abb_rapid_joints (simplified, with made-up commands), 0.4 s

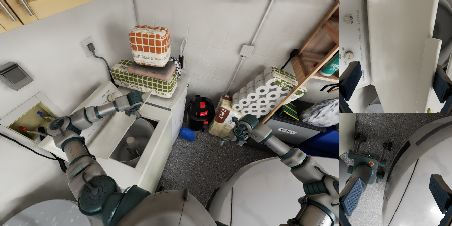R joints 82 44 -83 103 -95 93 -140, 481 -199 1131, 0 1 -100, 32 -95 -1, 96. L joints 82 69 -77 118 -116 109 40, 438 422 1202, 15 46 -88, -1 -88 -47, 96. Torso joints 546. Base. Head 20 52. Camera 58 18 1842, 57 21 -79, 34 -94 -1
T_ROB_R: MoveAbsJ [81.8,44.2,-82.8,103.3,-95.5,92.6,-139.8], v10, fine, tool0;
T_ROB_R: g_MoveTo 96.0;
T_ROB_L: MoveAbsJ [81.9,69.3,-76.9,118.1,-116.1,109.5,39.6], v10, fine, tool0;
T_ROB_L: g_MoveTo 96.0;
Set_torso [545.8];
Set_base [0.0,0.0,0.0];
Set_head [20.0,52.1];

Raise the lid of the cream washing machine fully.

T_ROB_R: MoveAbsJ [81.8,44.3,-82.7,103.4,-95.5,92.6,-139.9], v10, fine, tool0;
T_ROB_L: MoveAbsJ [86.7,77.9,-72.6,115.4,-117.1,108.4,25.6], v300, fine, tool0;
Set_base [-0.1,-0.2,0.0];
